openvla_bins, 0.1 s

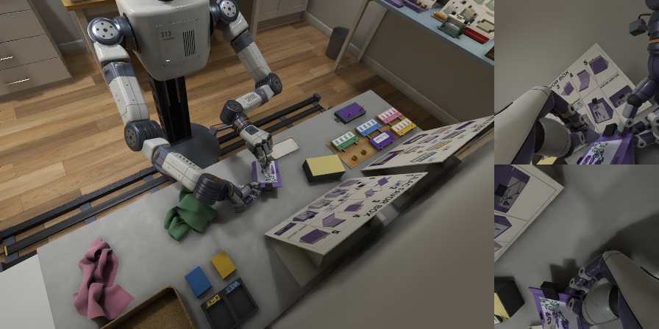R 37 78 862, 71 -41 57, -4 79 61, 0, tips 15 38 124, 23 52 125, 6 52 125, -10 43 56, -22 42 51. L 61 -4 849, 41 87 29, -48 -7 87, 0, tips 15 -40 124, 24 -51 126, 7 -51 125, -10 -42 56, -22 -42 51. Base. Camera 802, 11 -55 -83

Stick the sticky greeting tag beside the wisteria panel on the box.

128 126 130 129 124 122 0 128 128 128 128 128 128 128 128 128 128 128 128 128 128 128 127 125 130 129 124 122 0 128 128 128 128 128 128 128 128 128 128 128 128 128 128 128 128 128 128
